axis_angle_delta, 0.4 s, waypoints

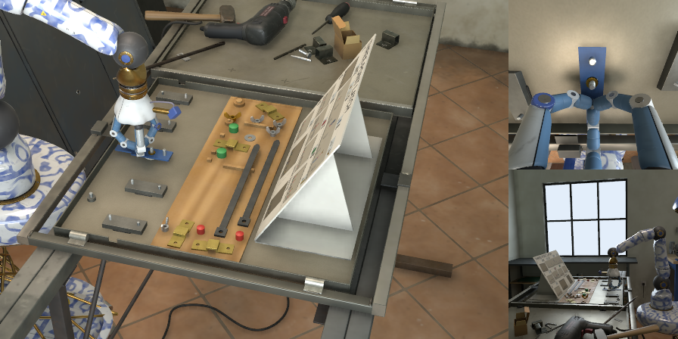R 386 43 916, 0 -1 -100, -49 -87 1, 3, tips 0 -11 131, 7 5 130, -8 5 130. Base. Camera 1014 -1362 2024, -20 77 -61, 97 26 1

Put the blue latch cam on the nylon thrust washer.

position: 0.0 0.0 0.0; gripper: 0.5; thumb: 0.0 -0.2 0.0; index: 0.1 0.1 0.0; middle: -0.1 0.1 0.0
